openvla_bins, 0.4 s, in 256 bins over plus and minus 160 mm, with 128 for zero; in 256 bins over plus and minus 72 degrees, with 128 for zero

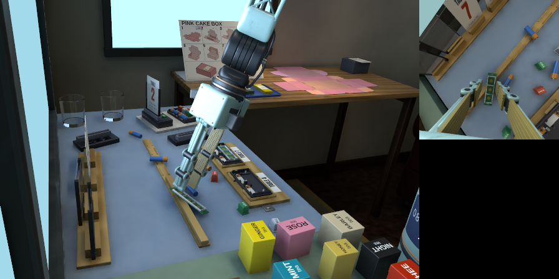R -54 100 919, -40 88 25, 53 -1 85, 42. Base. Camera 1402, 7 -91 -41

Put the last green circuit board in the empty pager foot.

127 129 128 128 128 128 61 128 128 128
